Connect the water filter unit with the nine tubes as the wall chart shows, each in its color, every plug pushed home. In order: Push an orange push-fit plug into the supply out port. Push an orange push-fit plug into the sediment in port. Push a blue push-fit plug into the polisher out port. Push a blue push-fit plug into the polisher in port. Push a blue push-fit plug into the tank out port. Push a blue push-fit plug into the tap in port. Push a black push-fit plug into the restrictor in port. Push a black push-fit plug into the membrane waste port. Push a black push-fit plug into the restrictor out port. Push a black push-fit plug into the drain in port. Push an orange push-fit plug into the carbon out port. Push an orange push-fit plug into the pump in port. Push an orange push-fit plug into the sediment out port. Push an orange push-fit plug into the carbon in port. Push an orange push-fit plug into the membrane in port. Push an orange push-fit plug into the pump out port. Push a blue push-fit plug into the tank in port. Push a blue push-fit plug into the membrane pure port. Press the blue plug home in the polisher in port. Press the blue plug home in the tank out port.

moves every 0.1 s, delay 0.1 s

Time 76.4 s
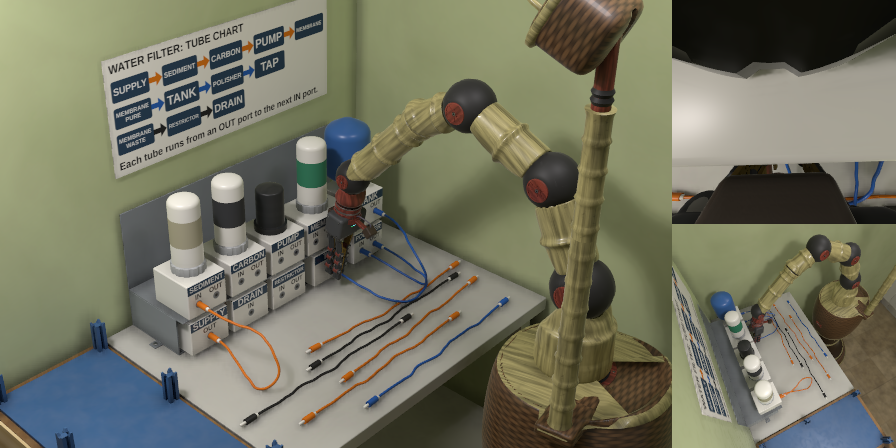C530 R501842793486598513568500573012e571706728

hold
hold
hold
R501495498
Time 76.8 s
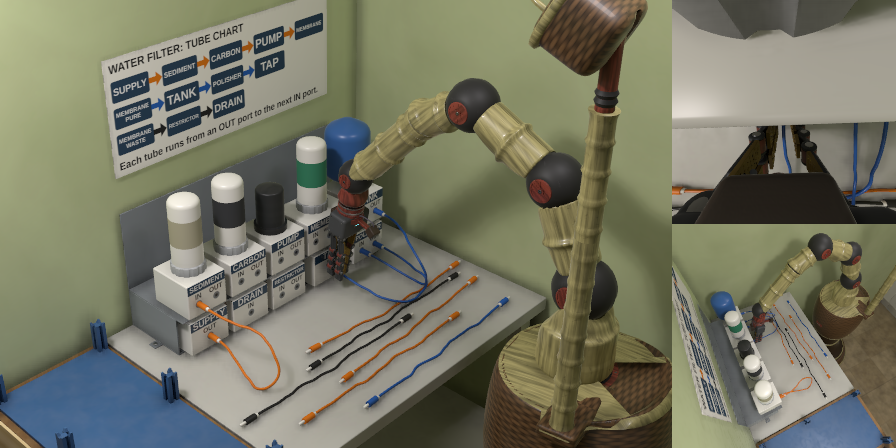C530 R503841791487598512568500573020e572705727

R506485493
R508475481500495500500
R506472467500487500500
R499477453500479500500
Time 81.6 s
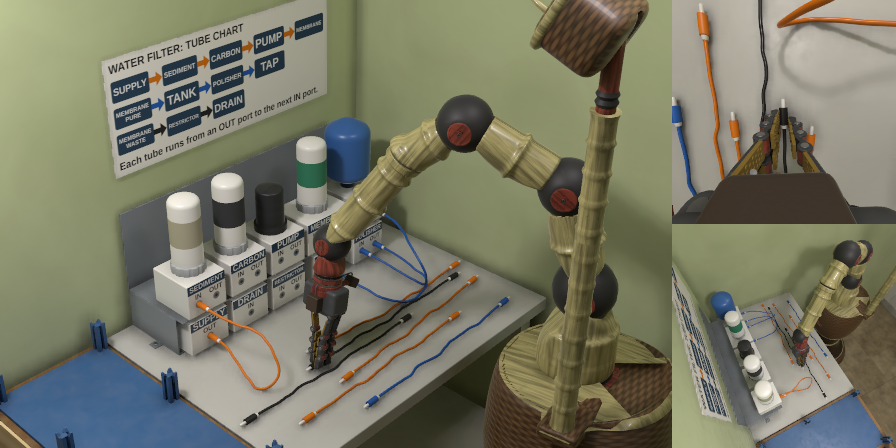C530 R491849711489599487425500566012e564701698

R502479505500502501500
R503465515500507500500
R506461526500513500500
R509468541500521500500
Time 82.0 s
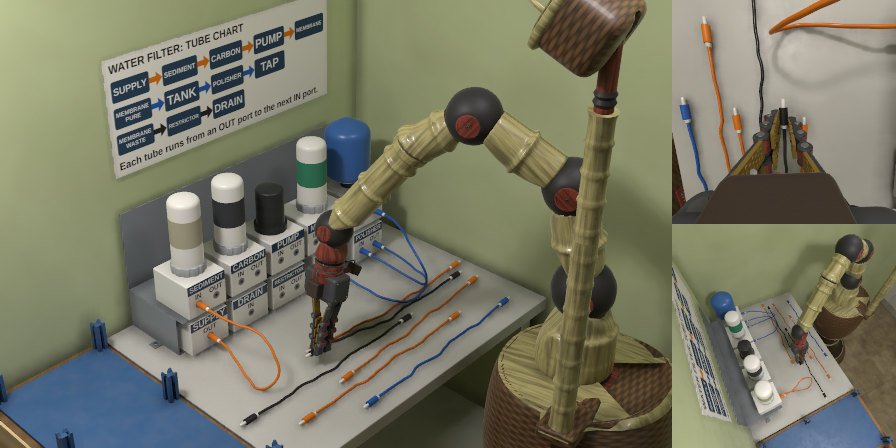C530 R491840716487598488430500572012e569697698

R512483549500526499500
R508493546500530499500
R502499536501533499500
R497501526501534500500
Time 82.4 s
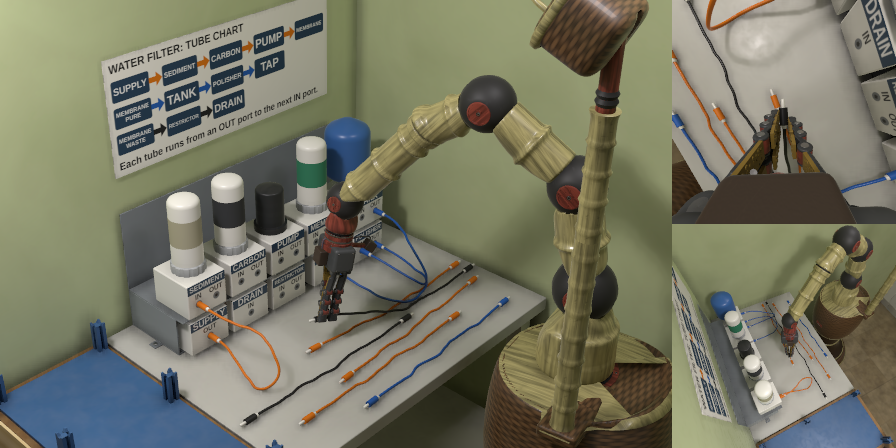C530 R495833734484598492463501593012e575694703

R494501520501534500500
R492500517501534500500
R491501516501534500500
R489502516501534500500
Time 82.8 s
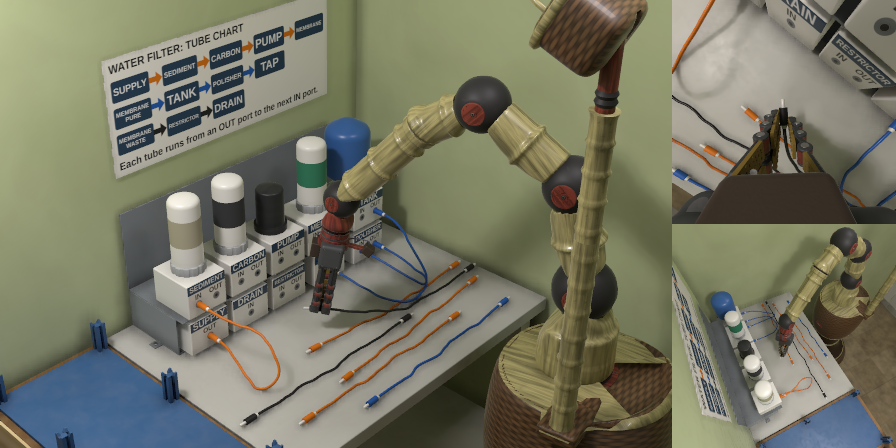C530 R492834743483598502512500599012e573695705

R488504517500534500500
R485507520500532500500
R482510522500529500500
R482513520501520501500
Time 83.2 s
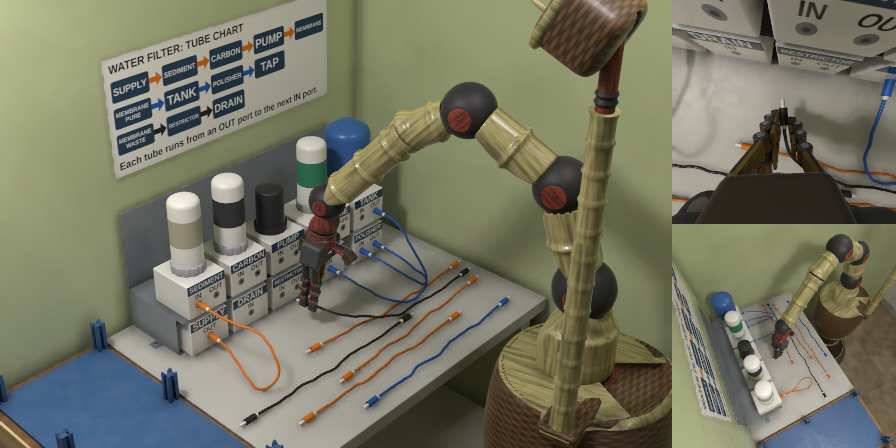C530 R485837751486599509556500583012e567699707

R485512516501511501500
R493506509
R499500504
hold
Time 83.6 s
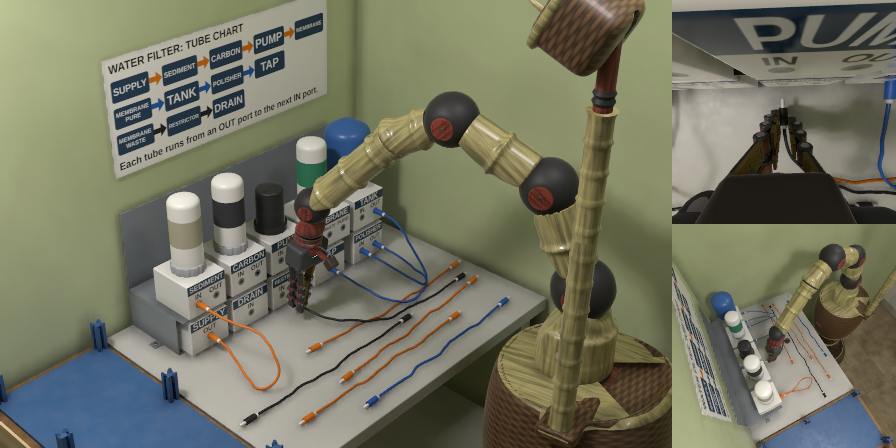C530 R479842756487599512568500573012e560705711

R502497500500501500500
hold
hold
R501499500
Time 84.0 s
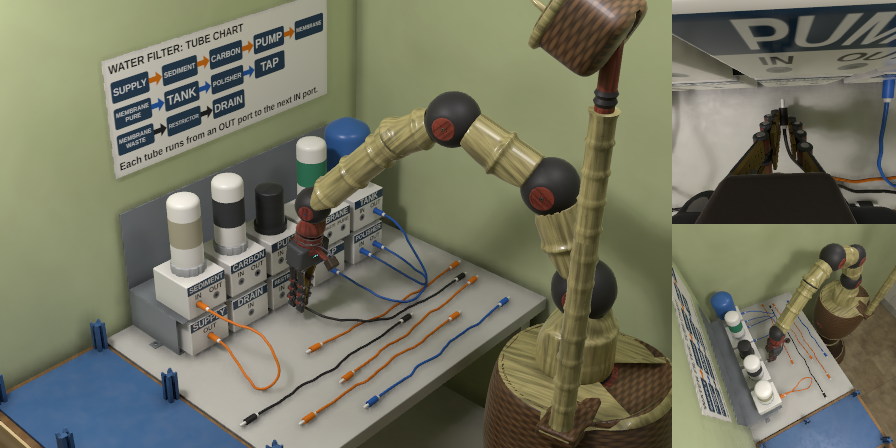C530 R480842756487598512569500573012e560705711

hold
R502497500
R503497500
hold
R502498500
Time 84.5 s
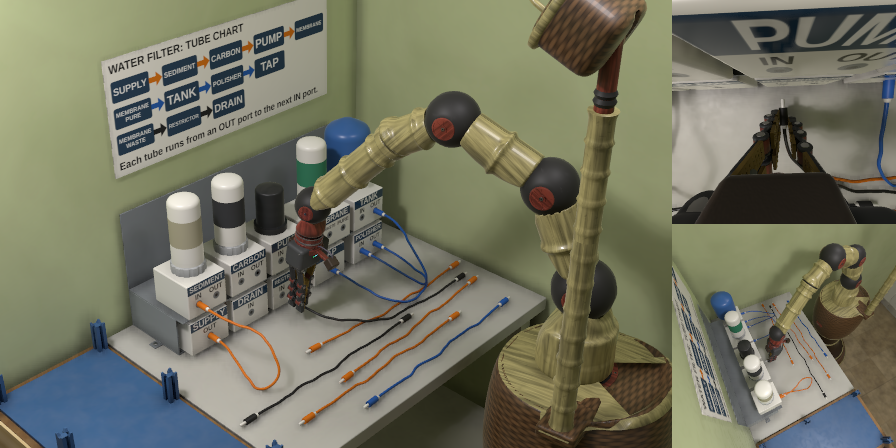C530 R480842756487598512569500573012e560705711

hold
hold
R496498504
R492498508
R490498510
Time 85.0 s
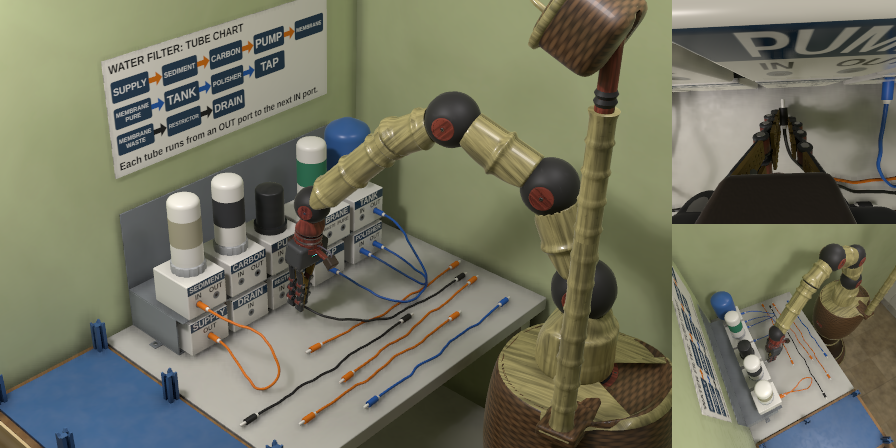C530 R479841757487598512569500573012e560705711

R492499508
R493498507
R494498507501499501500
R491497509502499503500
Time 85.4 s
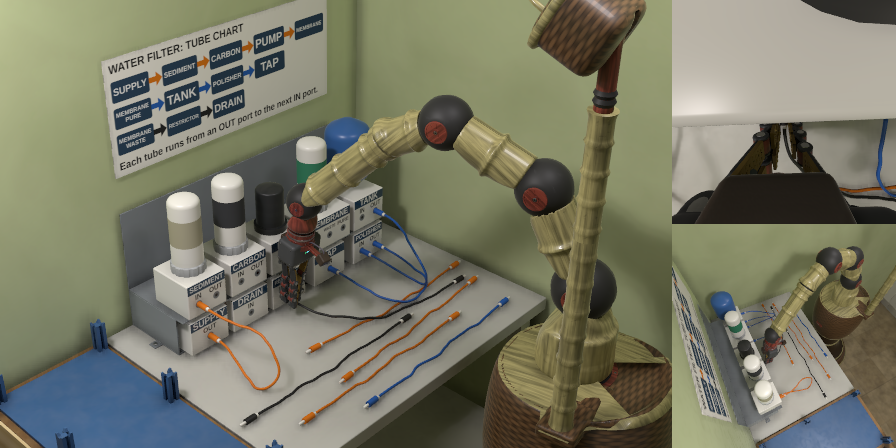C530 R475842761488599512569500573012e557708713

R488495511503500504500
R485494513503500504500
R483493514504500505500
R483493514
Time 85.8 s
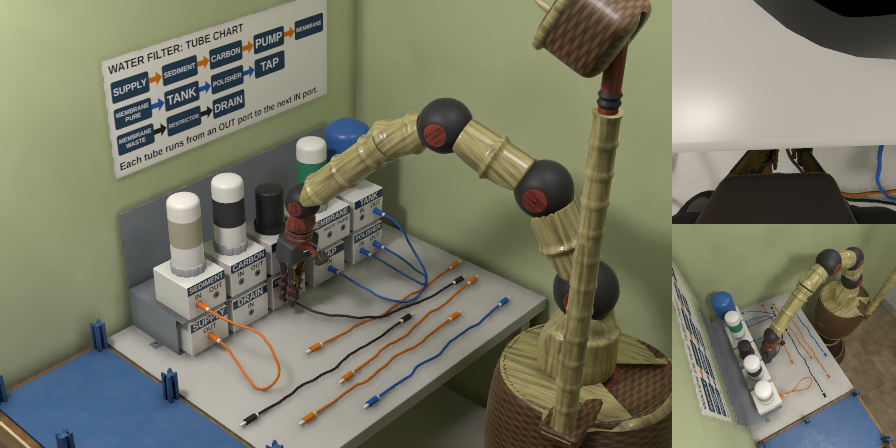C530 R474842762488598512568499573012e556710714

R486494512
R492495507502499504500
R498496502501499502500
R502497499500500501500
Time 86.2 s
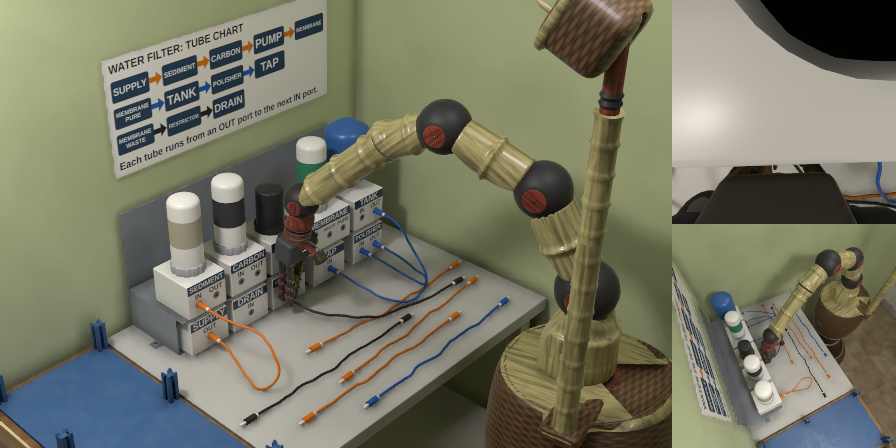C530 R473842763487598512568500573012e555711715

R505498496
R505498496500500500500
R505498496
hold
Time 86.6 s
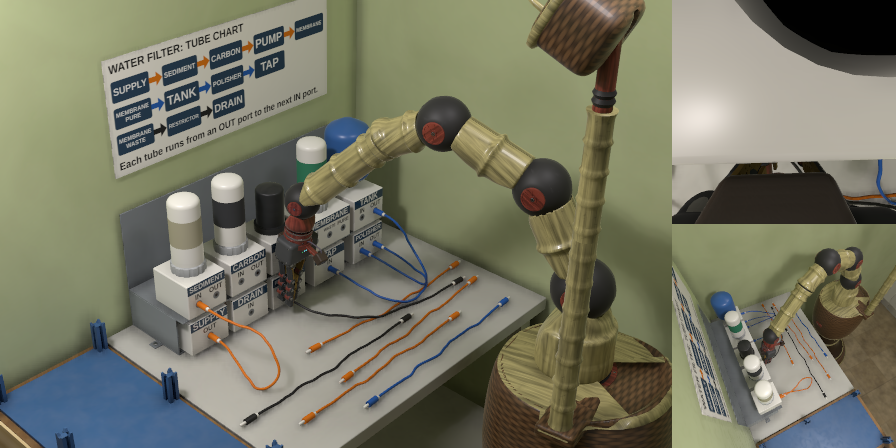C530 R473842763487598513568500573012e557709714

hold
R505498496499500499510
R505498496499500499508
hold
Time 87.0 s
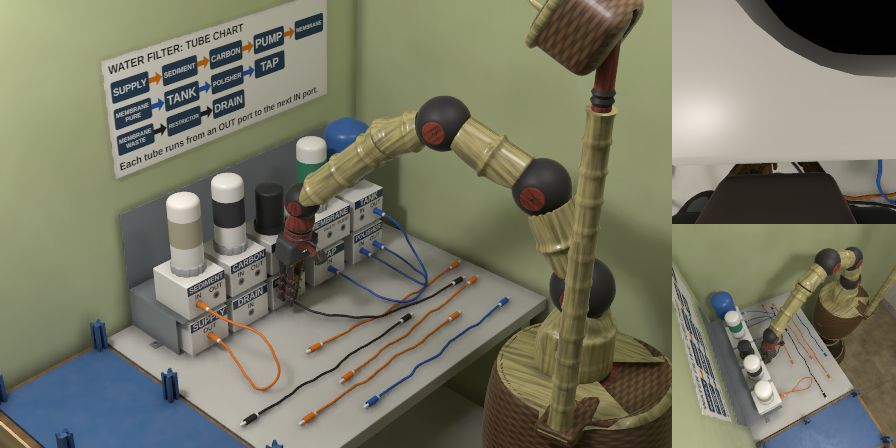C530 R473842763487598513568500573012e557709714

hold
hold
hold
hold
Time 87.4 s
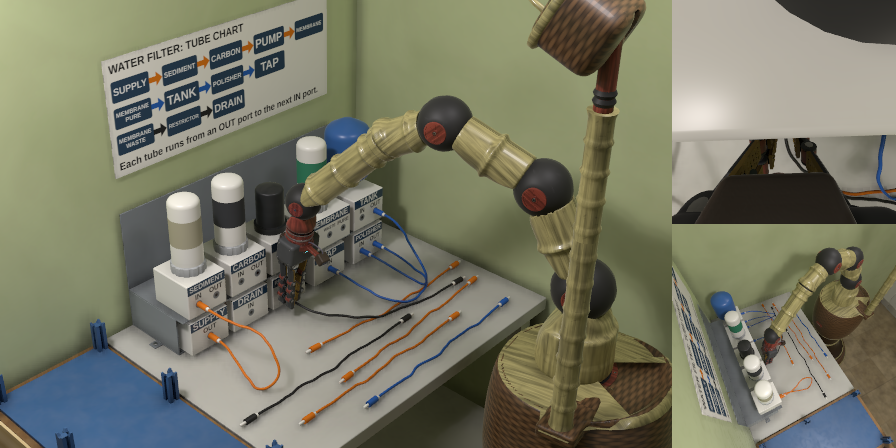C530 R474842761487598512568500573020e557708713

hold
R504494499
R509484495
R519475494500504501500
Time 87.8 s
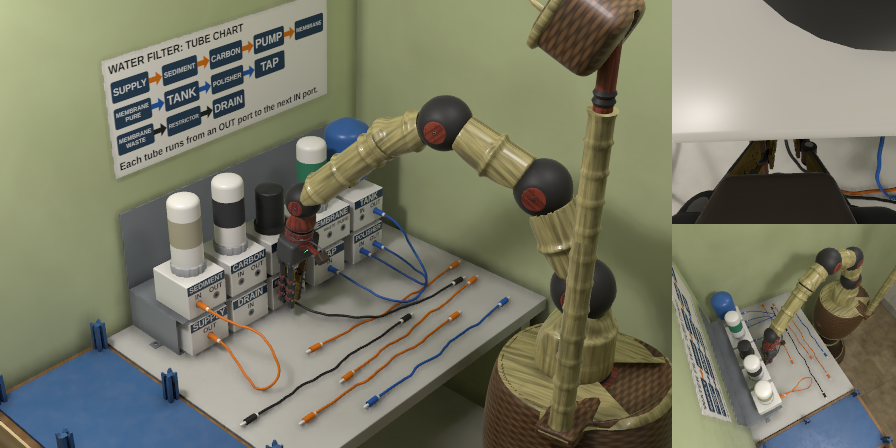C530 R475841761488599512568500573020e557708713

R532472498500510501500
R544478506500516500500
R553487515500523499500
R559495522499527499500
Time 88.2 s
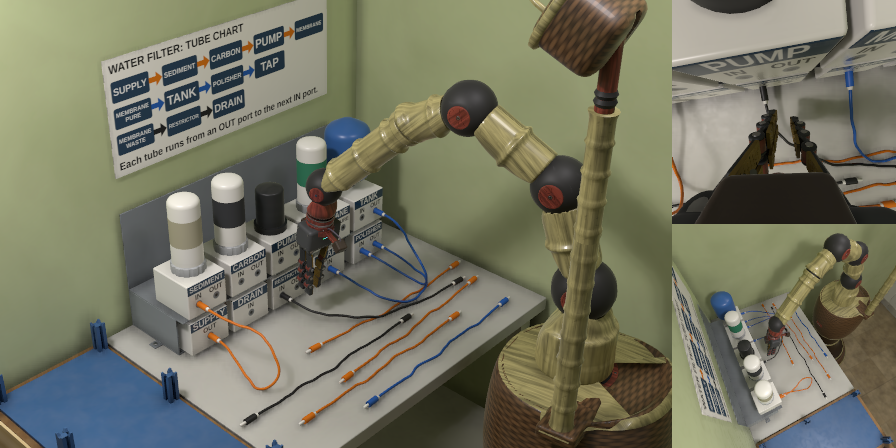C530 R489831761489598514580500560020e568699710

R560498524499529499500
R561498524500529499500
R561497523500529499500
R561497523500529499500
